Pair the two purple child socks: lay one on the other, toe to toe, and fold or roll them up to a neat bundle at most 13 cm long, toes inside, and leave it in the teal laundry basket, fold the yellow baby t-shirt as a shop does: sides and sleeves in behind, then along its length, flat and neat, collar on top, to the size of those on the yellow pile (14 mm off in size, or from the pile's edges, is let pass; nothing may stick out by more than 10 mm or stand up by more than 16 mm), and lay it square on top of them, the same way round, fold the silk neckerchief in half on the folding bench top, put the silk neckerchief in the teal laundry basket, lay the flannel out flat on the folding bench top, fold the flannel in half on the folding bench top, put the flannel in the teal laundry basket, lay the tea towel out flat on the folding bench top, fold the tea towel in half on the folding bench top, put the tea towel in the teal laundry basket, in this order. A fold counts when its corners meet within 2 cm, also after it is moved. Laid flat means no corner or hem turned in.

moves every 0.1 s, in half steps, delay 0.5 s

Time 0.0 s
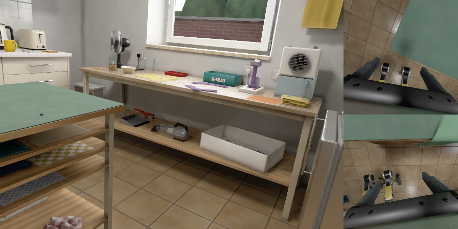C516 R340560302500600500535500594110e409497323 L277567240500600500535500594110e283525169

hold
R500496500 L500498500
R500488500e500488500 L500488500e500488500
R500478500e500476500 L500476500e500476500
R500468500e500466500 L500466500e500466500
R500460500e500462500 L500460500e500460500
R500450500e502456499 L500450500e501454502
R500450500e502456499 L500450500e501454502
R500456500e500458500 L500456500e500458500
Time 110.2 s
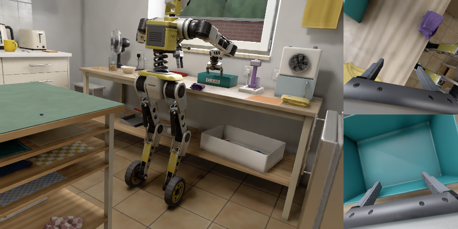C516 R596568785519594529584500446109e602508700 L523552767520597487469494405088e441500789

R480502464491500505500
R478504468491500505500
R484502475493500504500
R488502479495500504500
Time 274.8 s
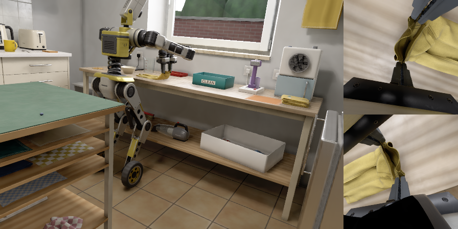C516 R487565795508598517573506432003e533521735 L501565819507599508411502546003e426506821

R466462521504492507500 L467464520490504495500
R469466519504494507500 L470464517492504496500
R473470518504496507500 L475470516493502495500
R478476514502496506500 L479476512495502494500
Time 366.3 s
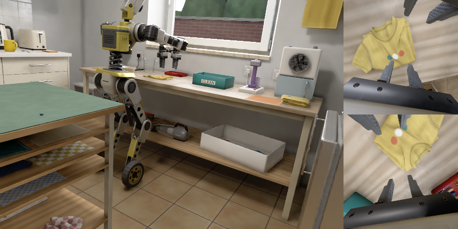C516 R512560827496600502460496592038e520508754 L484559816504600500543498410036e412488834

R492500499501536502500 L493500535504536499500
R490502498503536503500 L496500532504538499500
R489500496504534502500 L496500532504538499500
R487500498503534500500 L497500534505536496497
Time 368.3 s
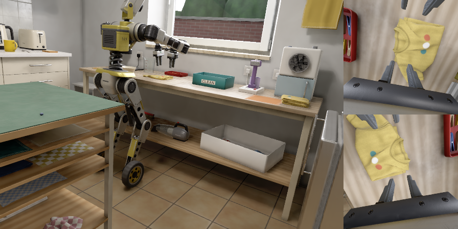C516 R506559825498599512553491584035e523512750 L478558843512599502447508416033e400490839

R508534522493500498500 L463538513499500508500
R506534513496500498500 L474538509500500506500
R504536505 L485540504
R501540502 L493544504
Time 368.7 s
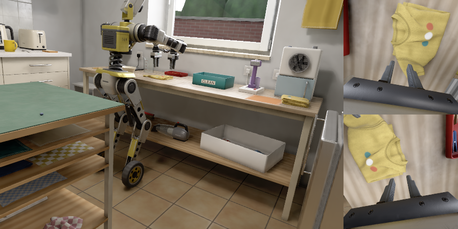C516 R508564831499600505553497584032e515511758 L468564846505600501447504415033e395492841

R500542500 L495546504
R500538500 L497544503e507518496
R500530500 L498536501e507512496
R500522500 L500524500
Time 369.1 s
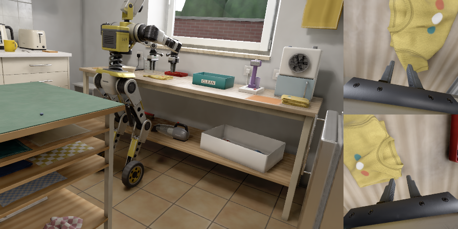C516 R509571835500600500553500585032e508512763 L462572848500600500447500415033e393496841

R500512500
L500504500
hold
hold
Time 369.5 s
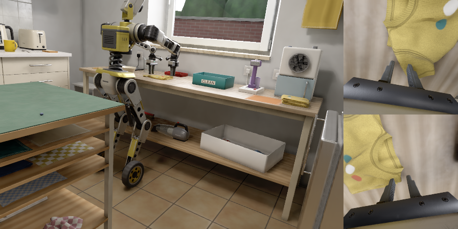C516 R510580835500600500553500585032e505515764 L461582849500600500447500415033e394500840

R500500500500500500494 L500502500500500500496
R499500498500500500489 L500502500500500500490
R497502497
R498502494500500500495 L500502500500500500492
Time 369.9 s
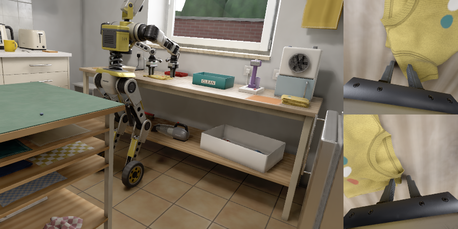C516 R509582835500600500553500585032e505516764 L461584849500600500447500415033e395501840

hold
R497500497500500500494 L498502501500500500494
R496502495
R498502494500500500497 L501502502500500500497
R498500494
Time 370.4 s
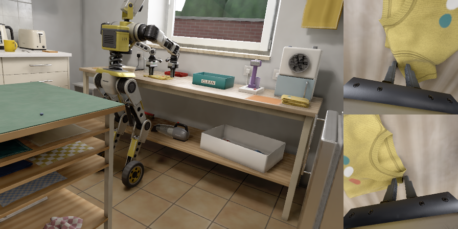C516 R509582834500600500553500585016e506516763 L460584849500600500447500415016e395501840

R497500497 L500502500500500500495
R497502497
R497502497
hold
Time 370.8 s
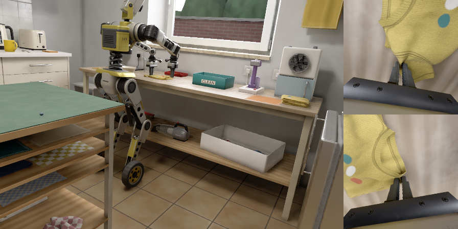C516 R508582833500600500553500585004e507517762 L460584849500600500447500416004e395501840

R499500498
hold
hold
hold
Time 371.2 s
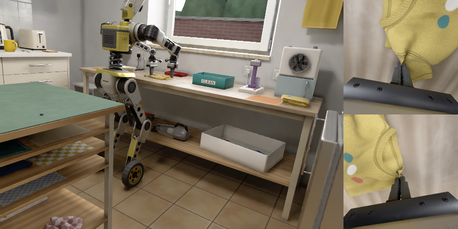C516 R508582833500600500553500585004e508517761 L461584849500600500446500416003e395501840

hold
hold
hold
R500486500 L499492498
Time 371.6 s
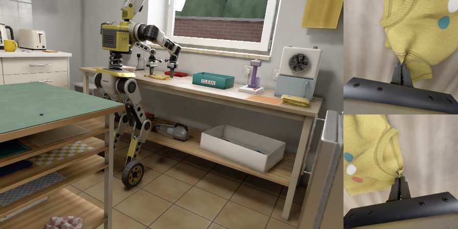C516 R508582832500600500553500585004e508517761 L461584849500600500447500416003e395501840

R499472498 L497480497
R499458498 L497470497
R497454497 L499466496
R499460496e516478497 L499472496
R500470497 L499480496
R499484498 L499490498
L500496500
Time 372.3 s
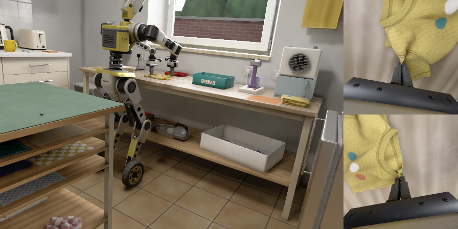C516 R508576832500600500553500585004e510516760 L460580849500600500447500416003e393499841

hold
hold
R497480497504500499500 L503482500503500497500
R495458494509500498500 L504464502505500493500
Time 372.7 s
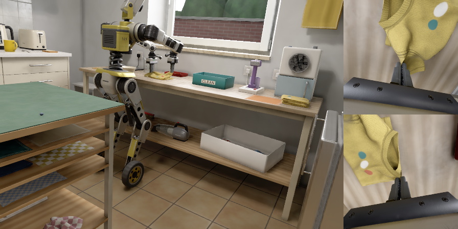C516 R507570832500600500553500585004e513512759 L460576848500600500447500415003e392497841

R496438493512500498500 L504446505507500489500
R495428491514500498500 L504436505508500488500
R496420493514500498500 L505430506508500488500e479458502
R496418495513500497500 L506428508509500489500
R500422500512500495500 L509430511511500491500
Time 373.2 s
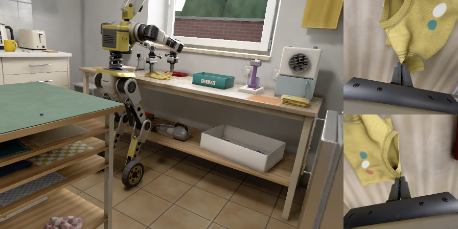C516 R507565831501600503553497585004e515511757 L460572848502600502447503415003e391495842

R502422506510500494500e509462498 L511430517510500494500
R505424509509500495500e504456505 L512430521509500495500
R508424512509500495500 L515428524509500495500
R509424513509500495500 L516430525509498495500
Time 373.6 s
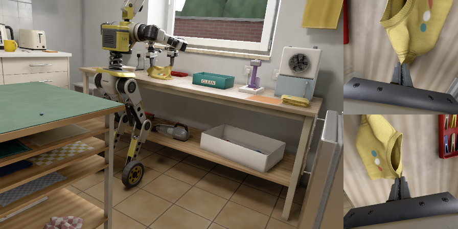C516 R506551829502599513553488584004e522507753 L461559849510599507447511416003e385487842

R509422513508500494500 L516428525509498495500
R507420515508500494500 L515422524510500494500
R507416515509502495500 L512418521510500494500
R507416515509502495500 L511418519509500495500e502466490
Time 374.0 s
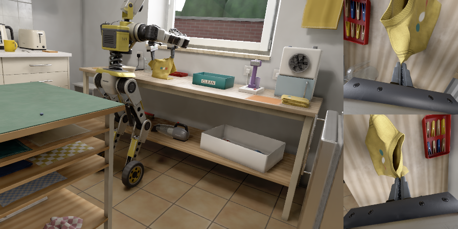C516 R507534831506598520552479583004e523498753 L464544853515598514448520417003e384480842

R509420513509500495500 L511420519507500496500e505462488
R508436512 L511434517506500495500
R506456508503500497500 L509454511505500496500
R504478505 L504478507
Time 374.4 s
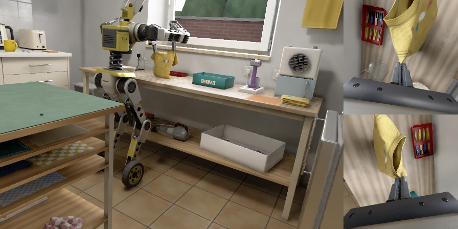C516 R508517834511596526551472581004e521490755 L467528858519596521450528418003e385474840

R503492503502500499500
R501498502 L501500502
R500500500
R496508495 L496508495
